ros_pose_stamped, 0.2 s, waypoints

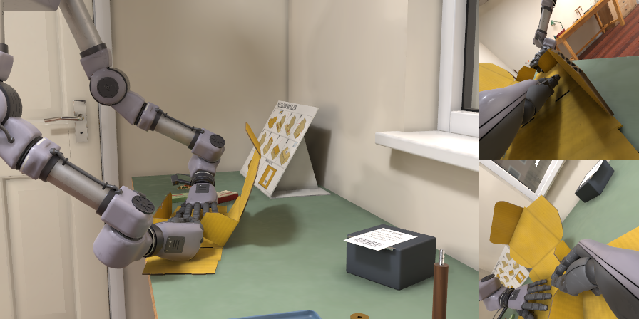R 353 -78 857, 10 99 -5, 97 -10 -22, 0, tips 17 44 124, 21 52 126, 5 44 68, -11 40 61, -27 37 55. L 368 134 764, -1 -24 -97, 11 97 -24, 30, tips 56 -104 74, 30 -143 97, 5 -154 101, -20 -145 97, -44 -122 86. Base. Camera 366 -1242 1180, 8 98 -16, 100 -9 -1
right_pose: {position: {x: 0.3527, y: -0.0777, z: 0.8574}, orientation: {x: -0.587, y: -0.425, z: -0.455, w: 0.517}}
right_gripper: {position: 0.0000}
right_thumb: {thumb_x: 0.0169, thumb_y: 0.0441, thumb_z: 0.1238}
right_index: {index_x: 0.0208, index_y: 0.0522, index_z: 0.1260}
right_middle: {middle_x: 0.0050, middle_y: 0.0436, middle_z: 0.0683}
right_ring: {ring_x: -0.0114, ring_y: 0.0405, ring_z: 0.0608}
right_little: {little_x: -0.0271, little_y: 0.0375, little_z: 0.0548}
left_pose: {position: {x: 0.3683, y: 0.1336, z: 0.7638}, orientation: {x: 0.055, y: 0.991, z: -0.119, w: 0.003}}
left_gripper: {position: 0.0299}
left_thumb: {thumb_x: 0.0558, thumb_y: -0.1040, thumb_z: 0.0743}
left_index: {index_x: 0.0303, index_y: -0.1433, index_z: 0.0970}
left_middle: {middle_x: 0.0050, middle_y: -0.1544, middle_z: 0.1005}
left_ring: {ring_x: -0.0201, ring_y: -0.1446, ring_z: 0.0975}
left_little: {little_x: -0.0443, little_y: -0.1220, little_z: 0.0855}
base: {forward: 0.0000, left: 0.0000, turn_left: 0.000}

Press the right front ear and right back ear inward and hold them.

right_pose: {position: {x: 0.3459, y: -0.0752, z: 0.8730}, orientation: {x: -0.583, y: -0.410, z: -0.461, w: 0.529}}
right_gripper: {position: 0.0360}
right_thumb: {thumb_x: 0.0149, thumb_y: -0.0029, thumb_z: 0.1259}
right_index: {index_x: 0.0248, index_y: 0.0942, index_z: 0.1280}
right_middle: {middle_x: 0.0050, middle_y: 0.0436, middle_z: 0.0733}
right_ring: {ring_x: -0.0115, ring_y: 0.0404, ring_z: 0.0648}
right_little: {little_x: -0.0271, little_y: 0.0385, little_z: 0.0578}
left_pose: {position: {x: 0.3648, y: 0.1436, z: 0.7501}, orientation: {x: 0.044, y: 0.997, z: -0.069, w: -0.003}}
left_gripper: {position: 0.0149}
left_index: {index_x: 0.0283, index_y: -0.1309, index_z: 0.1090}
left_middle: {middle_x: 0.0050, middle_y: -0.1250, middle_z: 0.1241}
left_ring: {ring_x: -0.0191, ring_y: -0.1415, ring_z: 0.1017}
left_little: {little_x: -0.0445, little_y: -0.1220, little_z: 0.0855}
base: {forward: 0.0002, left: 0.0000, turn_left: 0.000}
